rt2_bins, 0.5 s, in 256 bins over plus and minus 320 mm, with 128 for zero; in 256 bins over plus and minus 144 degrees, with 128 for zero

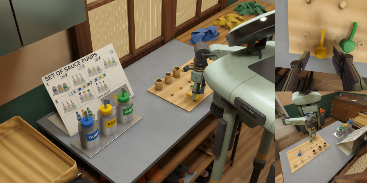R 494 -67 54, 0 0 -100, 42 -91 0, 57. Base. Camera -474 836 1042, 69 -40 -60, -51 -86 -3

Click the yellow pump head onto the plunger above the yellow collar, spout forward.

0 128 128 121 128 128 128 151 128 128 128
